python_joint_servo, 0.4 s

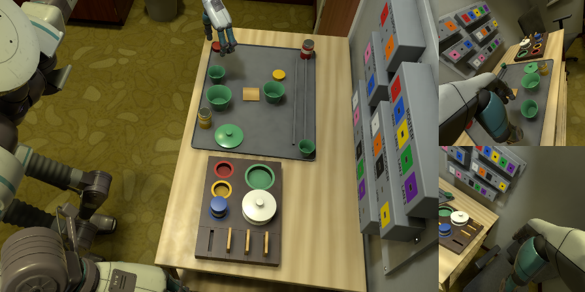R joints 44 103 18 127 -87 74 -138, 576 -395 321, 0 0 -100, 100 0 0, 119, tips 21 -14 152, 30 130 154, 6 130 155. L joints 117 94 -75 113 111 -63 -30, 593 483 143, 0 0 -100, -70 71 0, 70, tips 21 -13 153, 34 -103 155, 9 -103 155. Torso joints 283. Base. Camera 727 -524 1060, -7 54 -84, 99 12 -1
right.servo_j([0.763, 1.805, 0.321, 2.215, -1.525, 1.287, -2.407])
right.gripper.move(0.119)
right.move_thumb(0.021, -0.014, 0.152)
right.move_index(0.030, 0.130, 0.154)
right.move_middle(0.006, 0.130, 0.155)
left.servo_j([2.046, 1.643, -1.306, 1.973, 1.931, -1.093, -0.520])
left.gripper.move(0.070)
left.move_thumb(0.021, -0.013, 0.153)
left.move_index(0.034, -0.103, 0.155)
left.move_middle(0.009, -0.103, 0.155)
torso.move(0.283)
base.move(0.000, 0.000, 0.000)

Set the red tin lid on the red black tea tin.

right.servo_j([0.762, 1.808, 0.323, 2.214, -1.522, 1.287, -2.408])
left.servo_j([2.095, 1.698, -1.433, 1.820, 2.022, -1.109, -0.758])
left.move_thumb(0.021, -0.012, 0.153)
left.move_index(0.034, -0.102, 0.155)
left.move_middle(0.009, -0.102, 0.155)
torso.move(0.282)
